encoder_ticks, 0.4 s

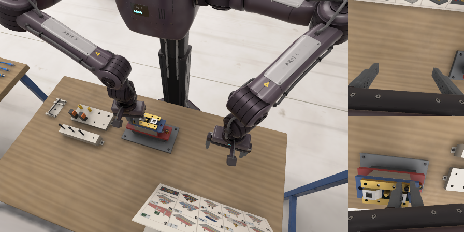R joints 99 9 -118 101 -63 4 -11, 405 -1 149, 0 -1 -100, 20 -98 1, 15. L joints 111 69 -129 108 -70 1 -53, 423 362 171, 0 0 -100, 1 -100 0, 110. Torso joints 873. Base. Camera 709 287 857, -46 -18 -87, -31 95 -3
3179,2153,710,3197,1331,2093,1921,15,3311,2832,583,3273,1256,2063,1443,110,873,0,0,2048

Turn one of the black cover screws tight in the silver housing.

3184,2150,704,3200,1339,2095,1868,0,3312,2832,584,3273,1255,2064,1444,110,873,0,0,2048
